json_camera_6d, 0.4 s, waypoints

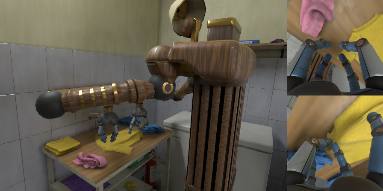R -37 270 1393, -2 98 17, -80 -12 58, 0, tips 0 -23 181, 116 0 176, 2 -5 175, -116 0 177. L -225 276 1079, -2 99 17, -81 -12 58, 40, tips 0 30 178, 30 0 179, 0 -30 179, -29 0 179. Base. Camera 592, 3 -98 -17
{"right": {"position": [-0.037, 0.270, 1.393], "rotation": [-0.594, 0.124, -0.795, -0.804, -0.121, 0.582], "gripper": 0.000, "thumb": [0.000, -0.023, 0.181], "index": [0.116, 0.000, 0.176], "middle": [0.002, -0.005, 0.175], "ring": [-0.116, 0.000, 0.177]}, "left": {"position": [-0.225, 0.276, 1.079], "rotation": [-0.588, 0.126, -0.799, -0.809, -0.117, 0.577], "gripper": 0.040, "thumb": [0.000, 0.030, 0.178], "index": [0.030, 0.000, 0.179], "middle": [0.000, -0.030, 0.179], "ring": [-0.029, 0.000, 0.179]}, "base": [0.000, 0.000, 0.000]}

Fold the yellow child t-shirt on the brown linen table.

{"right": {"position": [-0.037, 0.263, 1.392], "rotation": [-0.588, 0.130, -0.799, -0.809, -0.126, 0.575], "gripper": 0.000, "thumb": [0.000, 0.006, 0.162], "index": [0.116, 0.000, 0.176], "middle": [0.000, -0.032, 0.153], "ring": [-0.116, 0.000, 0.176]}, "left": {"position": [-0.226, 0.276, 1.078], "rotation": [-0.594, 0.126, -0.795, -0.804, -0.117, 0.583], "gripper": 0.041, "thumb": [0.000, 0.030, 0.178], "index": [0.030, 0.000, 0.179], "middle": [0.000, -0.030, 0.179], "ring": [-0.030, 0.000, 0.179]}, "base": [0.000, 0.000, 0.001]}
